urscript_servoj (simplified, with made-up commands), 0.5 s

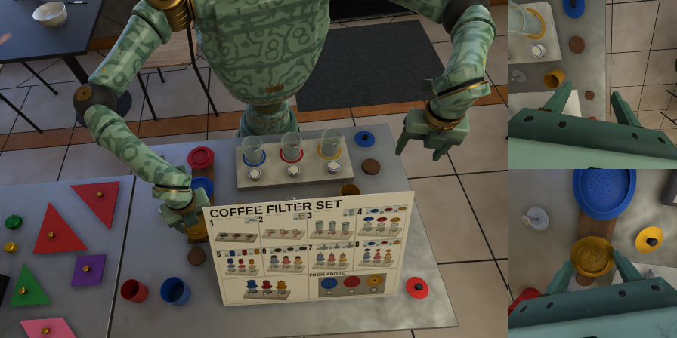R joints 76 51 -83 87 108 -97 55, 509 -321 59, 0 0 -100, -18 98 0, 73. L joints 89 39 -76 83 126 -123 58, 543 240 197, -1 0 -100, 47 88 -1, 72. Torso joints 369. Base. Camera 867 -176 838, -52 5 -85, 24 97 -9
right: servoj([1.3258, 0.8867, -1.4534, 1.5124, 1.8807, -1.6938, 0.9592])
right: rq_move(85)
left: servoj([1.5478, 0.6723, -1.3311, 1.4414, 2.2033, -2.1409, 1.0055])
left: rq_move(88)
set_torso([0.369])
set_base([0.000, 0.000, 0.0000])

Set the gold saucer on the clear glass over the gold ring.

right: servoj([1.3159, 0.8823, -1.4547, 1.5084, 1.8662, -1.6822, 0.9570])
right: rq_move(101)
set_base([0.000, 0.000, 0.0002])
